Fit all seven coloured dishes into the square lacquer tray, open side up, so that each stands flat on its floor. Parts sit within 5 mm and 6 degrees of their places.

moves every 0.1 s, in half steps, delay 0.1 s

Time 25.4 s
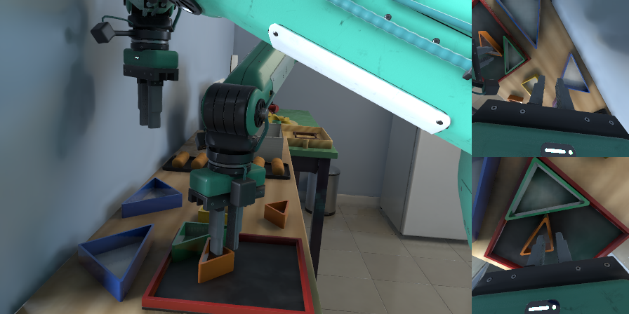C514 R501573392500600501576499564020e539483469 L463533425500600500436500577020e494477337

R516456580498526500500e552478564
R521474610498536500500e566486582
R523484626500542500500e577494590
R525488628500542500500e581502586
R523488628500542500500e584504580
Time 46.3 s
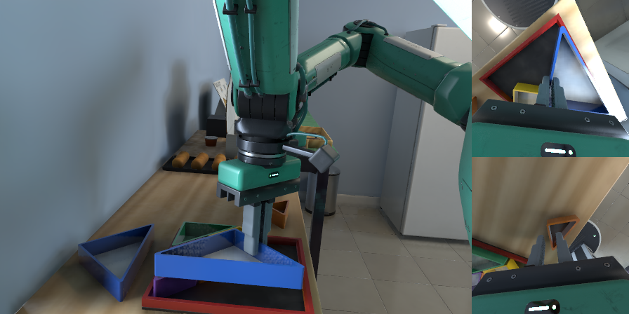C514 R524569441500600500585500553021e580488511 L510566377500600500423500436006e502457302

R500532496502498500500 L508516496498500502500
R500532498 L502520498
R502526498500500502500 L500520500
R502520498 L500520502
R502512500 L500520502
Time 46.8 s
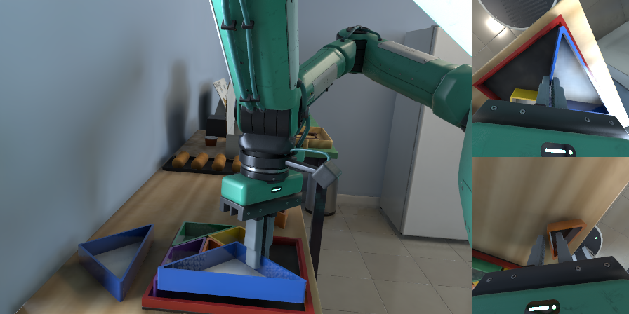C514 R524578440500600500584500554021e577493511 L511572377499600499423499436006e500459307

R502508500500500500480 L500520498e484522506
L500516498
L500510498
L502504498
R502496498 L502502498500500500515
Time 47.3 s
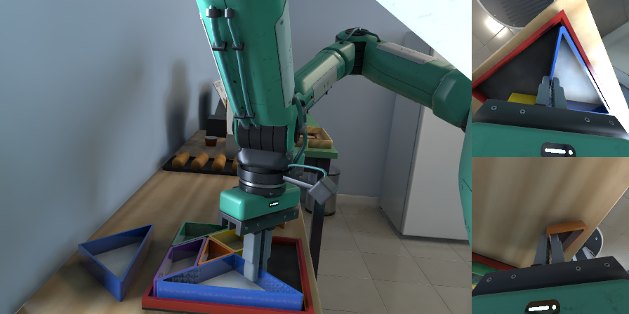C514 R524579441500600500584500554005e576493511 L511576377499600499423498436006e498462308

R502480498 L502502498
R502460496 L502500498
R502438494500494500500e510468494 L502484498
R502424490500488500500 L500466498
R502436478502474500500 L494450500500504500500
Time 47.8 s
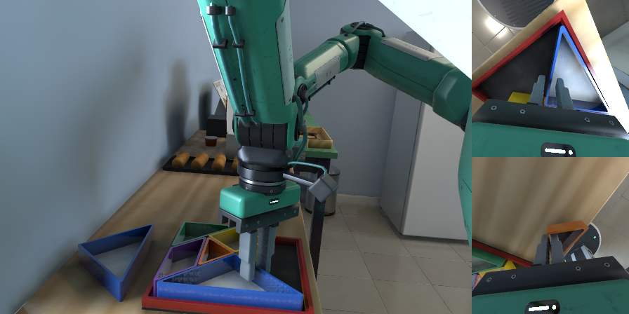C514 R524569440499600500583500556005e578490511 L511574377499600499423499436021e498462308

R502460466502460500500 L482444504500510500500
R500480458500446498500 L456458510500522500500
R498492450500438498500e462498478 L432478518500534500500
R498500448500434500500e458498472 L410492527500542500500
R500500446500432500500e458500472 L396496531502550500500e470548504
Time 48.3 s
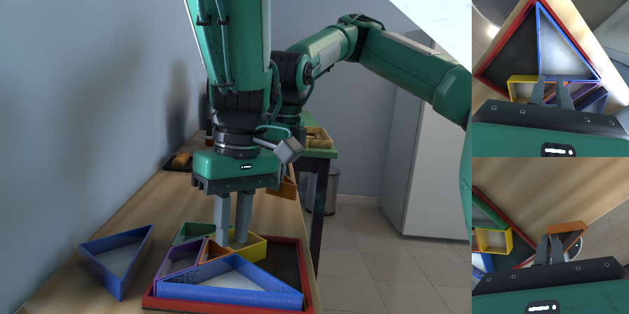C514 R523562430500600500550500587005e574485507 L499565381499600499412499452021e498462301

R502498446500432500500 L390498531502552500500e468552510
R502496448502432500500 L394498531502552500500e470552516
R502498448502432500500 L408504527500546500500
R502498448500432500500 L428510520500536502500
R502500448500432500500 L456514514500522502500
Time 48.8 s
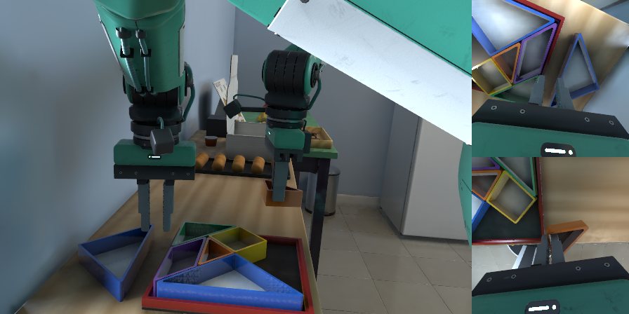C514 R523562416500600501487499599005e562485499 L472565388501600499400501495021e490475304

R502500450500434500500e460508466 L482516506502510502500
R500506456500444500500e464508468 L496512500
R500512464500454500500
R502520478500470500500 L502498500500500500500
R502522490500486500500
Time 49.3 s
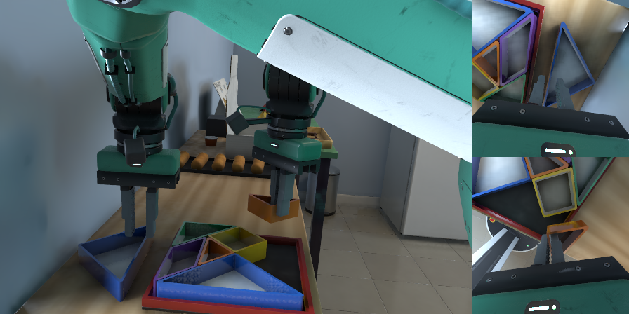C514 R523565404500600500438500578005e551489490 L467568389500600500400500503021e488480305

R502514496500494500500
R502502498
hold
hold
R502504498498500502500
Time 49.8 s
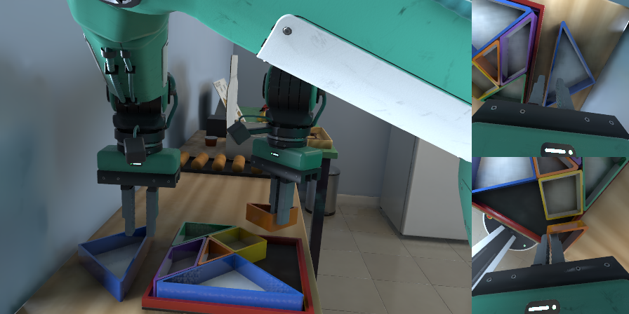C514 R523567404500600500435500576005e550490490 L467568390500600500400500503021e488480305

R500510498 L502500500
R500518498 L500510496500502500500
R500522498 L498522494
R500522496 L500530494500502502500
R500520496 L502530498
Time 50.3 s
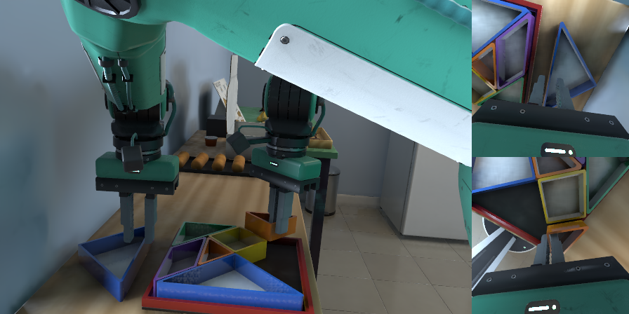C514 R523571403500600499435500576005e550493490 L467572389500600500400500504021e488481305

R500520498 L502526500
R500520500 L502520500500500500500
R502516500 L502514500
R502510500e498502498 L502506500500500500480
R502506498 L502502498
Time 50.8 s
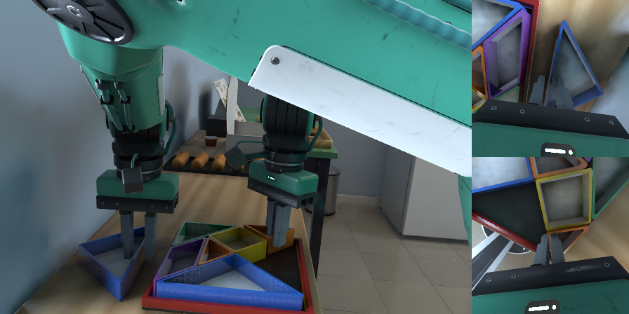C514 R522577403499600499435500576005e548496489 L467578389500600500400500504020e486484307

R502502498500500500515
hold
hold
hold
R502496500 L502496500
R502482500 L502480500
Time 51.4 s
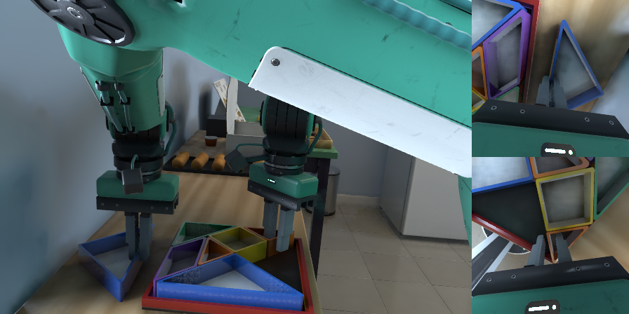C514 R522577403500600499435500576020e548496489 L467578389500600500400500504006e486485307

R502462502500502500500 L504460500e508480500
R506438510500508502500 L510436498
R512420524500518500500 L520422498
R518416550500538500500e562454544 L544432498
R524422574500556500540e582458556 L570458498500502500500
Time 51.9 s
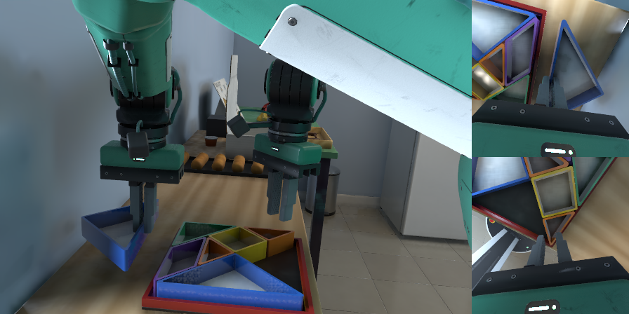C514 R524561409499600499448500586020e557487495 L471563389500600500400500504006e490476303

R529426586500562500540e592468559 L598480497
R529428588500564498540e596476557 L618492497498502500500
R529428586500566498540e596480549 L626498495498504500500
R526432584500564498535e594486543 L626498493
R524438576500558500500 L626498493500502498500
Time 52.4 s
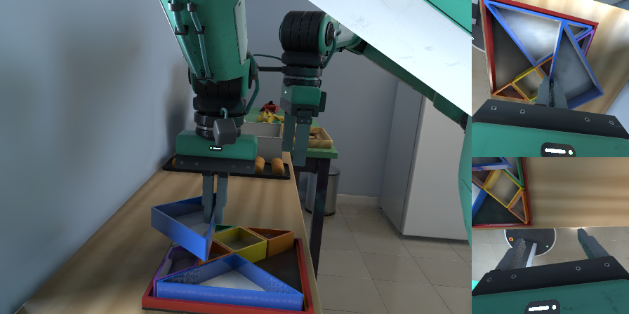C514 R530543430499600499500501600106e578481507 L498561388499600499400499507006e494469304

R520448564502548500500 L622500493500502498500e518472530
R514464544502534498500 L608508493e516476538
R508478526500520498500 L586516495500502500500e510486540
R504490510500510498500 L552522498e502498532
L524524498e496506520
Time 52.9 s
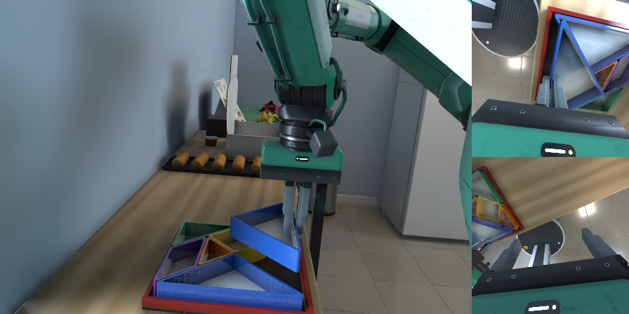C514 R534533443500600499533501594110e595480513 L526563387499600499400499508006e498461312

R500498496502500500500 L508514496e496506508
Le496504500
hold
hold
L502498494502502500500
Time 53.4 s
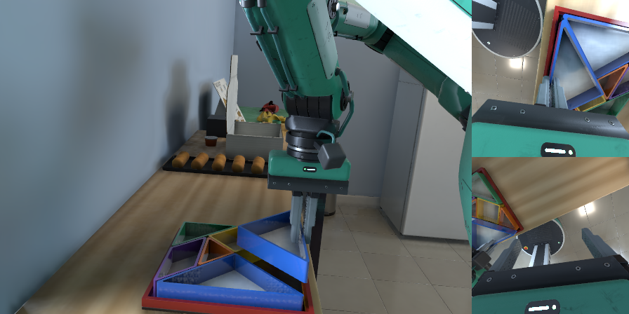C514 R534533443500600500534500594110e595479513 L528566387500600499400500508006e498462315

L504500490
L506504488
L506506490
L504514494
L502520498e498506514
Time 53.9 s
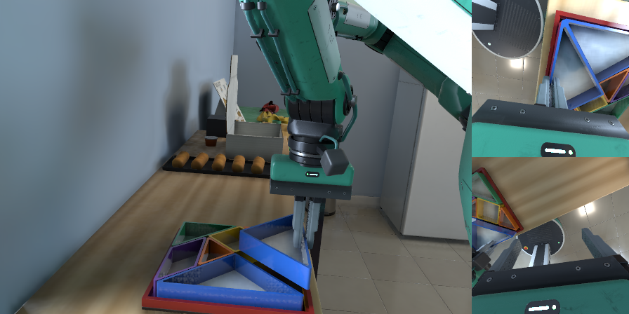C514 R534533443500600500534500594110e595479513 L528568385500600500400500509006e498463314

L498522498
L494520498
L496520498
L500518498
L502514498
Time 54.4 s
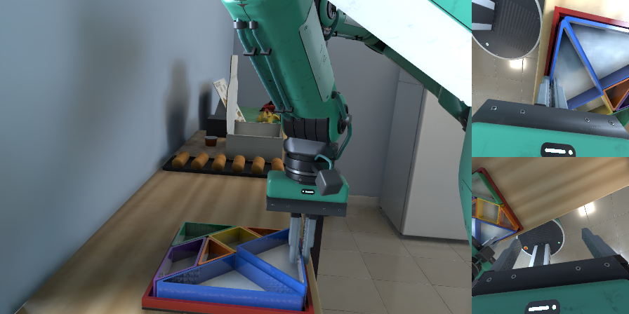C514 R534533443500600500533500594110e595479513 L527575385500600500400500509006e496465317

L502510498
L502506498
L502504498500500502515
hold
hold
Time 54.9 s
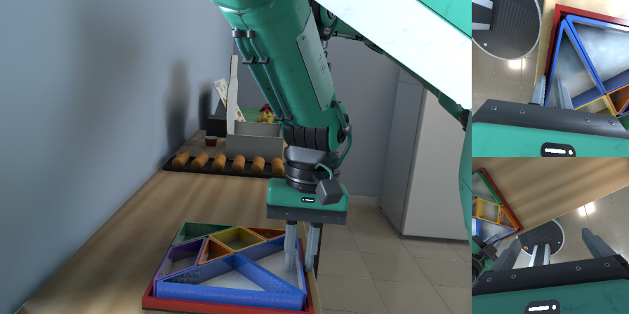C514 R534533443500600500533500594110e595479513 L528577385499600500400499509021e496466319

L500498496
L500496496
L502480498
L502460498
L508436498
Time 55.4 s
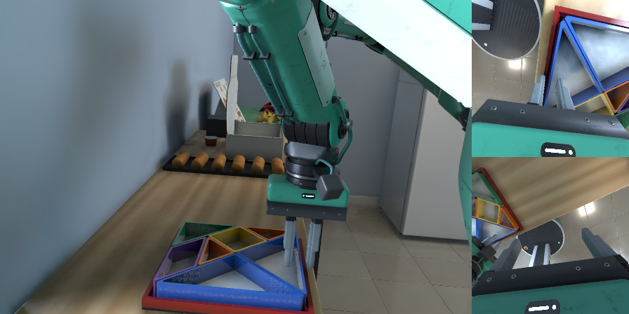C514 R534533443500600500533500594110e595479513 L528572385499600500400499509021e497464316

L516414496e524462462
L536400494e532452464
L554396492500500500540e536452470
L556408494500500498540e534458476
L548422494500500498540
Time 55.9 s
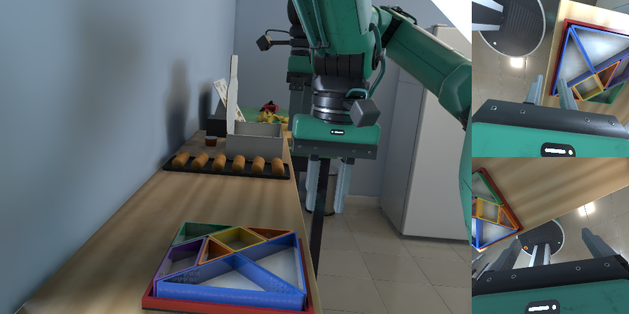C514 R534533443500600500533500594110e595479513 L536549384499600501400499509040e504454309

L534446494500500500540
R500498498 L520466496500500500540
L510484498498500498521
hold
L502500498500500500500
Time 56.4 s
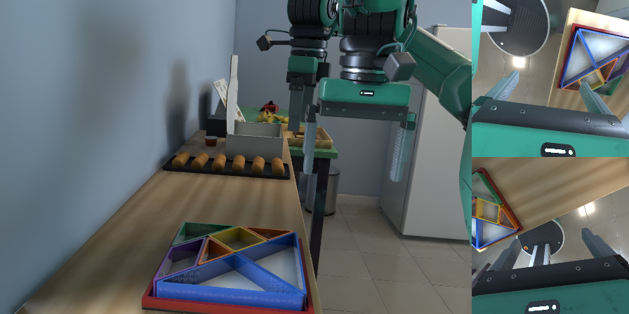C514 R534533443500600500533500594110e595479513 L542539384500600500400500509110e509448306

hold
hold
hold
hold
hold
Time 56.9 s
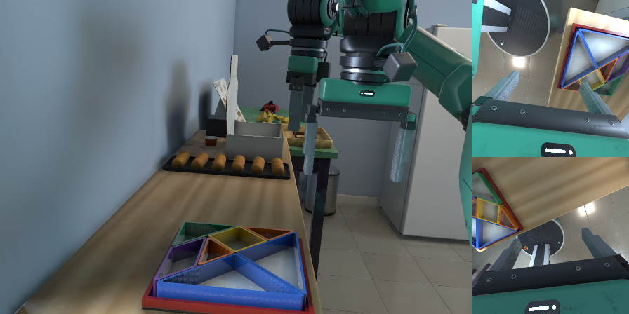C514 R534533443500600500533500594110e595479513 L542539384499600500400499509110e509448306

hold
hold
hold
hold
hold
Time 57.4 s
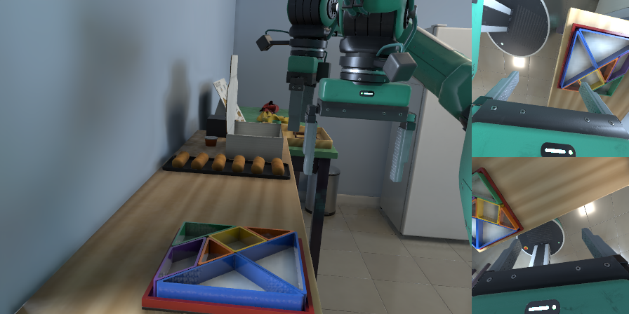C514 R534533443500600500533500594110e595479513 L542539384499600500400499509110e509448306

done
